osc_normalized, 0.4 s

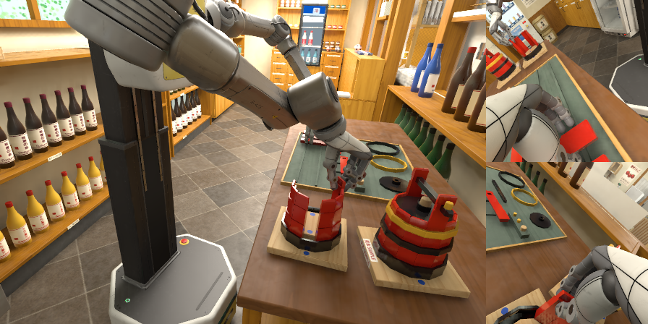R 618 -118 949, -3 1 -100, 80 60 -2, 5, tips 17 39 134, 25 60 136, 7 61 135, -11 47 60. L 434 464 836, 0 0 -100, -13 99 0, 40, tips 14 -23 134, 26 -79 135, 6 -79 136, -11 -43 71. Base. Camera 642 -735 1267, -36 83 -43, 91 42 4

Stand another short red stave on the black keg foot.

[-0.005, -0.001, -0.096, 0.017, -0.002, -0.001, 1.00, -0.006, 0.001, 0.000, 0.000, 0.000, 0.000, 0.000, 0.000, 0.000, 0.000, 0.000, 0.000, 0.000, -0.008, -0.019, 0.000, 0.000, 0.000, 0.49, 0.009, -0.040, 0.000, 0.000, 0.047, 0.000, 0.000, 0.057, 0.000, 0.000, 0.000, 0.000, 0.000, 0.000, 0.000]
